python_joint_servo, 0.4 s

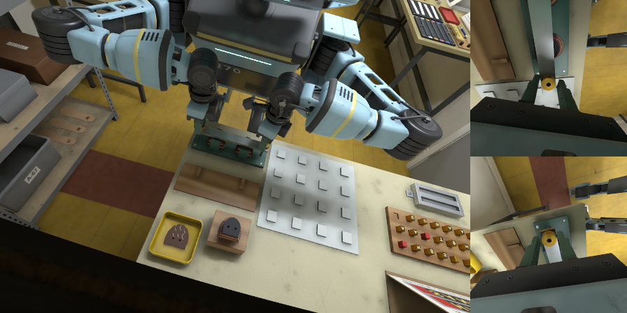R joints 132 27 -92 130 -82 87 14, 344 -73 81, 0 -1 -100, -100 1 0, 35. L joints 126 40 -86 137 97 -93 -11, 342 138 81, 0 2 -100, -95 32 1, 35. Torso joints 326. Base. Camera 794 61 650, -55 0 -84, -23 96 15
right.servo_j([2.308, 0.474, -1.602, 2.277, -1.427, 1.515, 0.237])
right.gripper.move(0.035)
left.servo_j([2.205, 0.697, -1.496, 2.389, 1.694, -1.629, -0.197])
left.gripper.move(0.035)
torso.move(0.326)
base.move(0.000, 0.000, 0.000)

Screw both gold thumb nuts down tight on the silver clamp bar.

right.servo_j([2.256, 0.480, -1.553, 2.279, -1.444, 1.556, -0.723])
left.servo_j([2.247, 0.697, -1.539, 2.387, 1.707, -1.596, 0.768])
